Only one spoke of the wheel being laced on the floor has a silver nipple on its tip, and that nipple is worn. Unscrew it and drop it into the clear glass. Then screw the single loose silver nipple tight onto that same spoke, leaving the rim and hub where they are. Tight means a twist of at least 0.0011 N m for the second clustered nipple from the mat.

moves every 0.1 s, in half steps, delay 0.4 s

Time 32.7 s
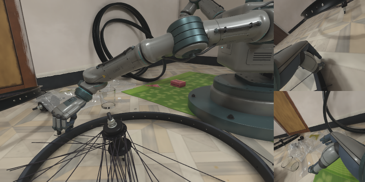C518 R503540512441548435426501567093t515490622i521603619m504605623r487605619l472602598e595448542 L432578387483599498572513568001t515467622i516438622m506464587r491468579l482468570e532501371

L496484498
L491486491
L491496489
L497506494
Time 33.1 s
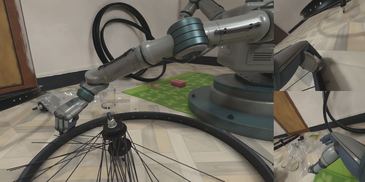C518 R503540512441548435426501567093t515490622i521603619m504605623r487605619l472602598e595448542 L433579389483599498572513568001t515467622i516438622m506464587r491468579l482468570e532502371

L502510500
L506510503
L507512505
L507512507
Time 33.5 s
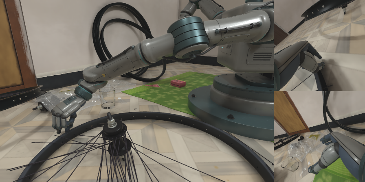C518 R503540512441548435426501567093t515490622i521603619m504605623r487605619l472602598e595448542 L432577387483599498572513568001t515467622i516438622m506464587r491468579l482468570e532502370

L507504511
L506496515
L505496511
hold
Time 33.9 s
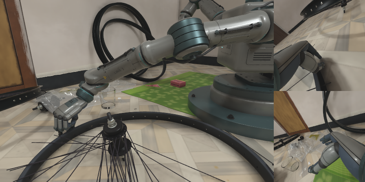C518 R503540512441548435426501567093t515490622i521603619m504605623r487605619l472602598e595448542 L433579388483599498572513568001t515467622i516438622m506464587r491468579l482468570e532502370

hold
hold
L491490491
L482482482
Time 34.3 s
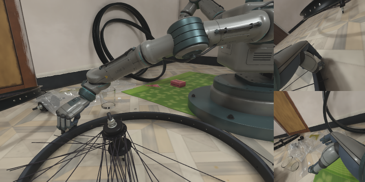C518 R503540512441548435426501567093t515490622i521603619m504605623r487605619l472602598e595448542 L434579390483599498572514568000t515466622i516438622m506464587r491468579l482468570e532502371

L486488484
L495504491
L502510498
L506510505
L507512505
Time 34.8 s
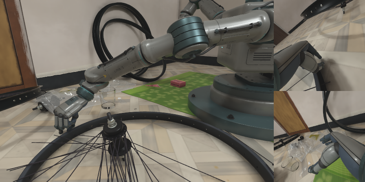C518 R503540512441548435426501567093t515490622i521603619m504605623r487605619l472602598e595448542 L432577388483599498572513568000t515466622i516438622m506464587r491468579l482468570e532502371

L507510507
L503500506
L499490506
L494484499
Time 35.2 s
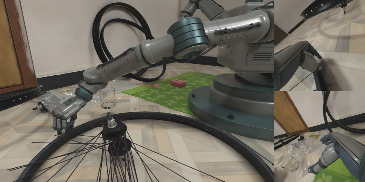C518 R503540512441548435426501567093t515490622i521603619m504605623r487605619l472602598e595448542 L432578388483599498572513568000t515466622i516438622m506464587r491468579l482468570e532502371

L491486491
L493496489
L497506494
L502510498
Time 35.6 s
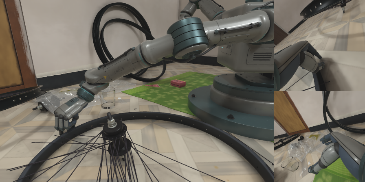C518 R503540512441548435426501567093t515490622i521603619m504605623r487605619l472602598e595448542 L433579389483599498572513568000t515467622i516438622m506464587r491468579l482468570e532502371

L506510505
L507512505
L505510507
L503500506
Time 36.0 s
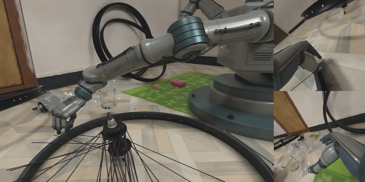C518 R503540512441548435426501567093t515490622i521603619m504605623r487605619l472602598e595448542 L432578387483599498572513568000t515467622i516438622m506464587r491468579l482468570e532502371

L501490506
L494484497
L491486491
L491494489
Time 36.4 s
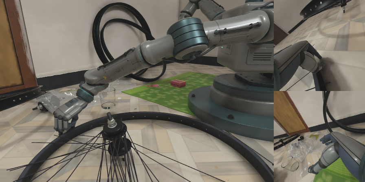C518 R503540512441548435426501567093t515490622i521603619m504605623r487605619l472602598e595448542 L433580388483599498572513568001t515467622i516438622m506464587r491468579l482468570e532502371

L497504494
L502510500
L506510505
L507512507
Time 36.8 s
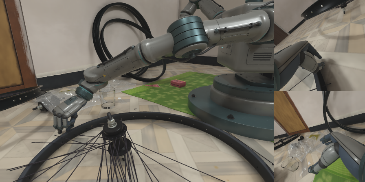C518 R503540512441548435426501567093t515490622i521603619m504605623r487605619l472602598e595448542 L432577388483599498572513568001t515467622i516438622m506464587r491468579l482468570e532501371

L507510505
L503500506
L499490506
L494484499
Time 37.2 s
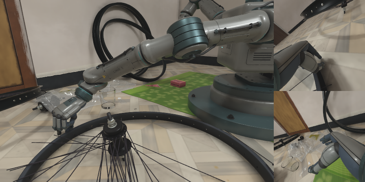C518 R503540512441548435426501567093t515490622i521603619m504605623r487605619l472602598e595448542 L432578388483599498572513568001t515467622i516438622m506464587r491468579l482468570e532502371

L491486491
L493496489
L497506492
L502510498
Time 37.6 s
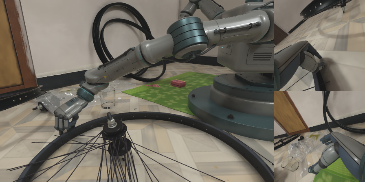C518 R503540512441548435426501567093t515490622i521603619m504605623r487605619l472602598e595448542 L433579389483599498572513568001t515467622i516438622m506464587r491468579l482468570e532502371

L506510505
L507512507
L507510507
L509504511
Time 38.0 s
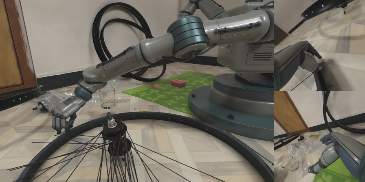C518 R503540512441548435426501567093t515490622i521603619m504605623r487605619l472602598e595448542 L432578387483599498572513568001t515467622i516438622m506464587r491468579l482468570e532502371

L508498515
L505496511
hold
hold
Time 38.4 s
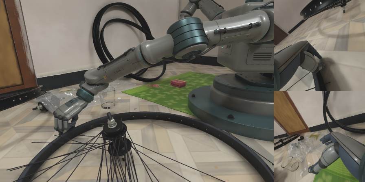C518 R503540512441548435426501567093t515490622i521603619m504605623r487605619l472602598e595448542 L433580389483599498572513568001t515467622i516438622m506464587r491468579l482468570e532502371

hold
L489490491
L482482482
L486490484
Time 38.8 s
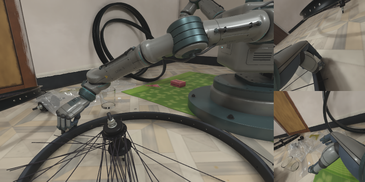C518 R503540512441548435426501567093t515490622i521603619m504605623r487605619l472602598e595448542 L434579390483599498572513568000t515466622i516438622m506464587r491468579l482468570e532501371

L495504489
L502510498
L506510503
L507512507
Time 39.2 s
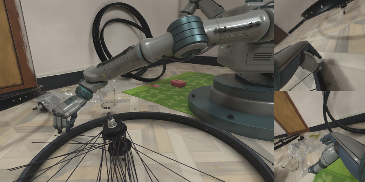C518 R503540512441548435426501567093t515490622i521603619m504605623r487605619l472602598e595448542 L432577388483599498572513568000t515466622i516438622m506464587r491468579l482468570e532501371

L507510507
L503500506
L500490504
L494484499
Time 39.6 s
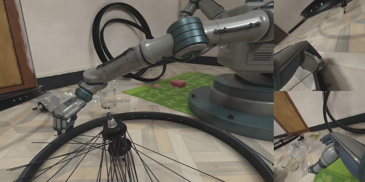C518 R503540512441548435426501567093t515490622i521603619m504605623r487605619l472602598e595448542 L432579388483599499572513568000t515467622i516438622m506464587r491468579l482468570e532502371

L491486491
L493496491
L497506492
L502510498
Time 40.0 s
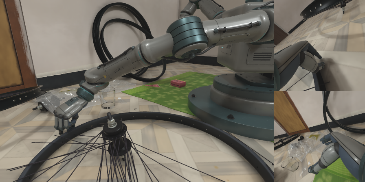C518 R503540512441548435426501567093t515490622i521603619m504605623r487605619l472602598e595448542 L433578389483599498572513568000t515467622i516438622m506464587r491468579l482468570e532501371

L506510505
L507512507
L507510507
L503500506
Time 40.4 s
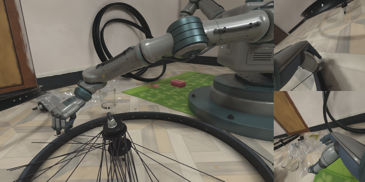C518 R503540512441548435426501567093t515490622i521603619m504605623r487605619l472602598e595448542 L431578387483599498572513568001t515467622i516438622m506464587r491468579l482468570e532502371

L499488506e500498498
L494484499e500498498
L491488489e500498498
L493496489e498504500
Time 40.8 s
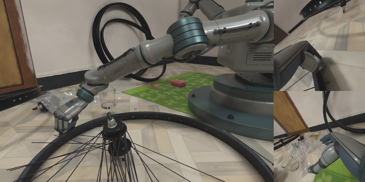C518 R503540512441548435426501567093t515490622i521603619m504605623r487605619l472602598e595448542 L433580389483599498572513568000t515467622i516438622m506464587r491468579l482468570e532502371

L497504494
L502510500
L506510505
L507514507
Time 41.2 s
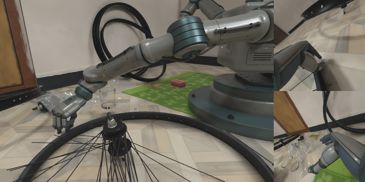C518 R503540512441548435426501567093t515490622i521603619m504605623r487605619l472602598e595448542 L432577388483599498572513568000t515467622i516438622m506464587r491468579l482468570e532502371

L507510507
L505500507
L500488504
L494484497
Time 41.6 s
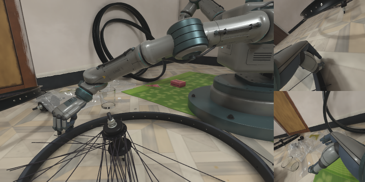C518 R503540512441548435426501567093t515490622i521603619m504605623r487605619l472602598e595448542 L432579388483599498572513568000t515467622i516438622m506464587r491468579l482468570e532502371

L491486491
L491494489
L497506494
L502512500
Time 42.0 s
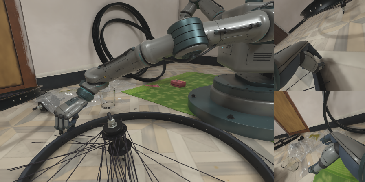C518 R503540512441548435426501567093t515490622i521603619m504605623r487605619l472602598e595448542 L433578389483599498572513568000t515466622i516438622m506464587r491468579l482468570e532502371

L506510505
L507512505
L507510507
L509506511
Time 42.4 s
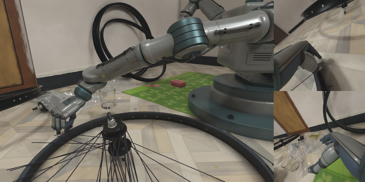C518 R503540512441548435426501567093t515490622i521603619m504605623r487605619l472602598e595448542 L431578387483599498572513568000t515466622i516438622m506464587r491468579l482468570e532502371

L508498515
L505496511
hold
hold
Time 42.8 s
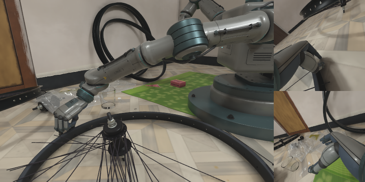C518 R503540512441548435426501567093t515490622i521603619m504605623r487605619l472602598e595448542 L433580389483599498572513568000t515466622i516438622m506464587r491468579l482468570e532503371

L489488491
L482482482
L486490482
L495504491
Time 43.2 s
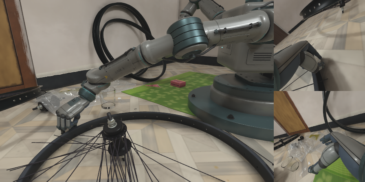C518 R503540512441548435426501567093t515490622i521603619m504605623r487605619l472602598e595448542 L434579391483599498572513568000t515466622i516438622m506464587r491468579l482468570e532502371

L502510498
L506510505
L507512505
L507510507
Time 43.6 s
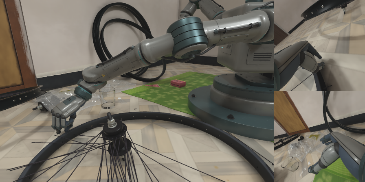C518 R503540512441548435426501567093t515490622i521603619m504605623r487605619l472602598e595448542 L431577387483599498572513568000t515466622i516438622m506464587r491468579l482468570e532502371

L505502507
L499490506
L494482497
L491486491
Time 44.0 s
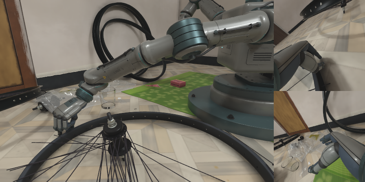C518 R503540512441548435426501567093t515490622i521603619m504605623r487605619l472602598e595448542 L432579388483599498572513568000t515466622i516438622m506464587r491468579l482468570e532502371

L493496489
L497506494
L502510498
L506510505
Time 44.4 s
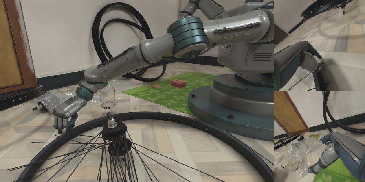C518 R503540512441548435426501567093t515490622i521603619m504605623r487605619l472602598e595448542 L432577389483599498572513568000t515467622i516438622m506464587r491468579l482468570e532502371

L505512507
L505510507
L505500507
L502490504
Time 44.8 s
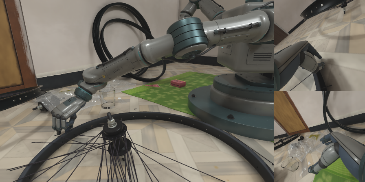C518 R503540512441548435426501567093t515490622i521603619m504605623r487605619l472602598e595448542 L432578388483599498572513568001t515467622i516438622m506464587r491468579l482468570e532502371

L494484497
L491486491
L491494489
L497506494
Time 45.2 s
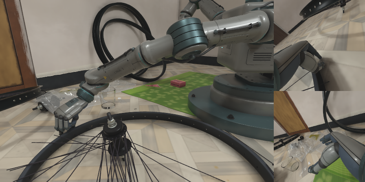C518 R503540512441548435426501567093t515490622i521603619m504605623r487605619l472602598e595448542 L433579389483599498572514568001t515467622i516438622m506464587r491468579l482468570e532502371

L502510500
L506510505
L507512507
L507510507
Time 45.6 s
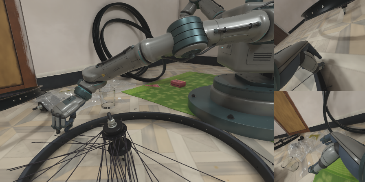C518 R503540512441548435426501567093t515490622i521603619m504605623r487605619l472602598e595448542 L431577387483599498572513568001t515467622i516438622m506464587r491468579l482468570e532501371

L503500506
L500490504
L494484497
L491486491
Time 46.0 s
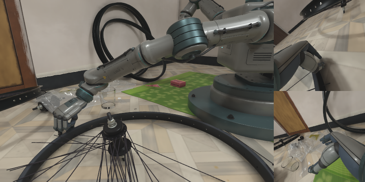C518 R503540512441548435426501567093t515490622i521603619m504605623r487605619l472602598e595448542 L432579389483599498572513568001t515467622i516438622m506464587r491468579l482468570e532502372

L493494489
L497504494
L502510498
L506510505
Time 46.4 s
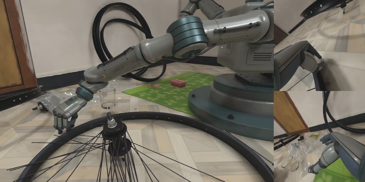C518 R503540512441548435426501567093t515490622i521603619m504605623r487605619l472602598e595448542 L432578389483599498572513568001t515467622i516438622m506464587r491468579l482468570e532501371

L507512507
L507512509
L507506511
L507496513
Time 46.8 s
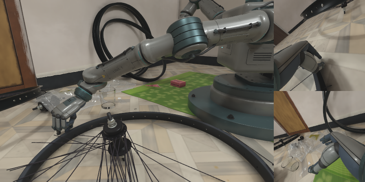C518 R503540512441548435426501567093t515490622i521603619m504605623r487605619l472602598e595448542 L432578388483599498572513568000t515467622i516438622m506464587r491468579l482468570e532502371

L505496511
hold
hold
hold
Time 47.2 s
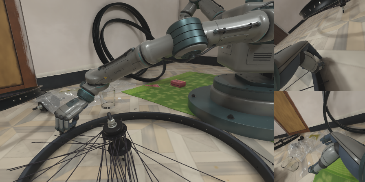C518 R503540512441548435426501567093t515490622i521603619m504605623r487605619l472602598e595448542 L433580390483599498572513568000t515466622i516438622m506464587r491468579l482468570e532502372

L491490491
L482482482
L486488482
L495504491
L502512498
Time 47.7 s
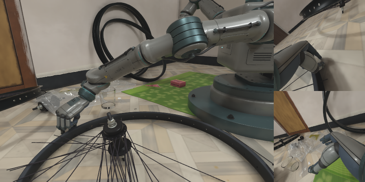C518 R503540512441548435426501567093t515490622i521603619m504605623r487605619l472602598e595448542 L434579391483599498572513568000t515466622i516438622m506464587r491468579l482468570e532502372

L506510505
L507512505
L507510507
L503500506
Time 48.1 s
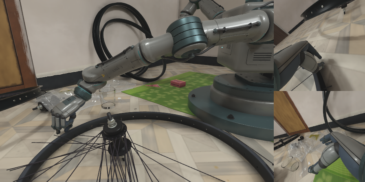C518 R503540512441548435426501567093t515490622i521603619m504605623r487605619l472602598e595448542 L431578388483599498572513568000t515466622i516438622m506464587r491468579l482468570e532502372

L499488506
L494484499
L491486491
L493496489
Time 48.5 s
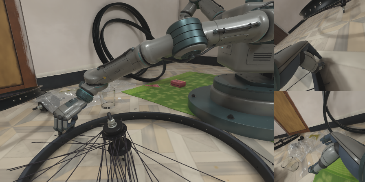C518 R503540512441548435426501567093t515490622i521603619m504605623r487605619l472602598e595448542 L432580389483599498572513568000t515467622i516438622m506464587r491468579l482468570e532502372

L497506492
L502512498
L506510505e500510498
L507512507
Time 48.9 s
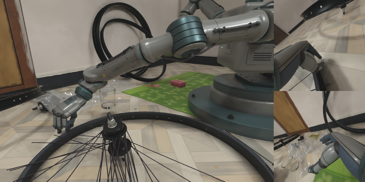C518 R503540512441548435426501567093t515490622i521603619m504605623r487605619l472602598e595448542 L431577389483599498572514568000t515466622i516438622m506464587r491468579l482468570e532501372

L507510505
L503500506
L499490506
L494484499
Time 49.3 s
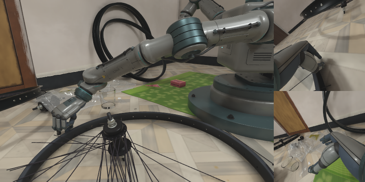C518 R503540512441548435426501567093t515490622i521603619m504605623r487605619l472602598e595448542 L432579388483599498572513568000t515466622i516438622m506464587r491468579l482468570e532502372

L491486491
L493494489
L497506494
L502510498
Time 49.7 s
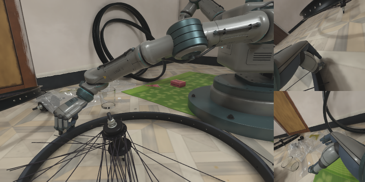C518 R503540512441548435426501567093t515490622i521603619m504605623r487605619l472602598e595448542 L432579389483599498572513568000t515466622i516438622m506464587r491468579l482468570e532502372

L506510505
L507512505
L507510507
L503500506
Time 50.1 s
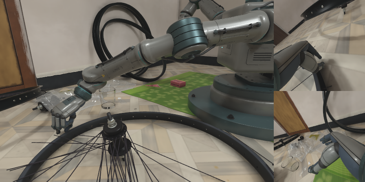C518 R503540512441548435426501567093t515490622i521603619m504605623r487605619l472602598e595448542 L431578388483599498572513568000t515466622i516438622m506464587r491468579l482468570e532502372

L499490506
L494484499
L491486491
L493494489
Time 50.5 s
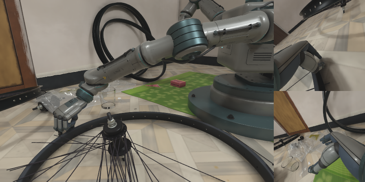C518 R503540512441548435426501567093t515490622i521603619m504605623r487605619l472602598e595448542 L432580389483599498572513568000t515467622i516438622m506464587r491468579l482468570e532503372

L497506494
L502512498
L506510505
L507510505
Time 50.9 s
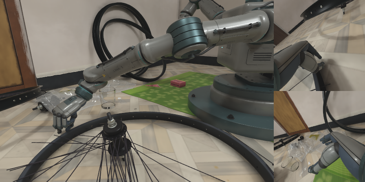C518 R503540512441548435426501567093t515490622i521603619m504605623r487605619l472602598e595448542 L431577388483599498572513568000t515467622i516438622m506464587r491468579l482468570e532502372

L507510507
L507506511
L508498515
hold
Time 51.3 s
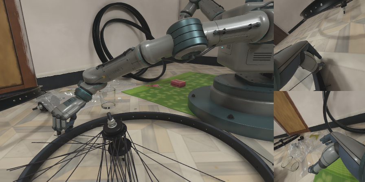C518 R503540512441548435426501567093t515490622i521603619m504605623r487605619l472602598e595448542 L432579388483599498572513568000t515467622i516438622m506464587r491468579l482468570e532502372

L502498502
hold
hold
L489490491
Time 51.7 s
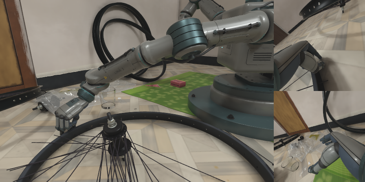C518 R503540512441548435426501567093t515490622i521603619m504605623r487605619l472602598e595448542 L433580390483599498572513568000t515466622i516438622m506464587r491468579l482468570e532502372

L482482482
L486488484
L495504491
L502510498
L506510503
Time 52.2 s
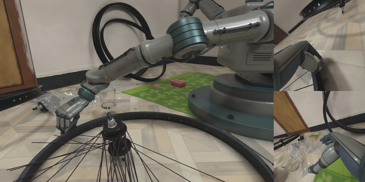C518 R503540512441548435426501567093t515490622i521603619m504605623r487605619l472602598e595448542 L433579390483599498572514568000t515466622i516438622m506464587r491468579l482468570e532502372

L506510505
L507512507
L505502507
L501490506
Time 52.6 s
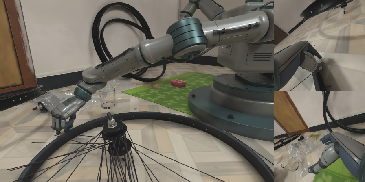C518 R503540512441548435426501567093t515490622i521603619m504605623r487605619l472602598e595448542 L431578388483599498572513568000t515466622i516438622m506464587r491468579l482468570e532502372

L494484499
L489486491
L491494489
L499506494
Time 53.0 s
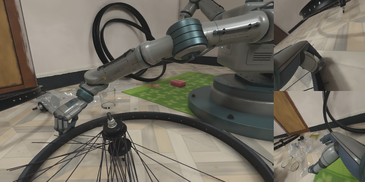C518 R503540512441548435426501567093t515490622i521603619m504605623r487605619l472602598e595448542 L432580389483599498572513568000t515466622i516438622m506464587r491468579l482468570e532502372

L502510498
L506510503
L507510507
L507510507
